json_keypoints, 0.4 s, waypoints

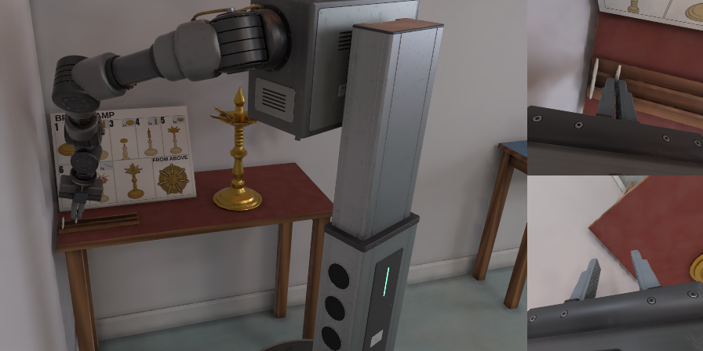R 466 -361 866, 31 -8 -95, -61 75 -26, 46. L 608 398 742, 31 10 -94, -40 -89 -23, 5. Base. Camera -706 910 1496, 66 -62 -42, -67 -74 4
{"right": {"points": [429.7, -352.3, 979.6, 486.5, -386.3, 874.2, 446.1, -336.6, 857.3]}, "left": {"points": [570.4, 385.3, 855.1, 603.2, 386.6, 739.0, 613.1, 408.4, 744.7]}, "base": [0.0, 0.0, 0.000]}

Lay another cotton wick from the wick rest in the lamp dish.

{"right": {"points": [429.3, -352.5, 979.7, 486.3, -386.6, 874.3, 445.7, -336.7, 857.3]}, "left": {"points": [532.6, 305.5, 988.5, 558.3, 305.4, 870.8, 565.7, 324.2, 874.2]}}
